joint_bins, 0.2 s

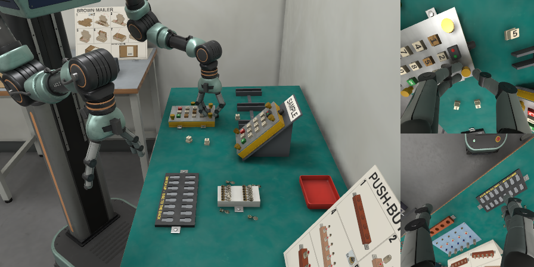R joints 13 -7 101 -7 -114 -91, 475 -204 202, 0 0 -100, 0 100 0, 126, tips 0 -75 146, 12 74 147, -12 74 147. L joints -12 19 98 19 -86 -164, 354 339 52, 0 0 -100, 97 22 0, 18, tips 0 18 145, 12 -17 146, -12 -18 147. Torso joints 889. Base. Camera 1030 -571 679, -53 66 -54, 80 61 -4

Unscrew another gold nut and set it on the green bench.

128 128 128 128 128 128 255 128 128 128 128 128 128 128 128 128 128 128 128 128 128 127 35 128 128 128 128 128 128 128 130 128 128 128 128 128
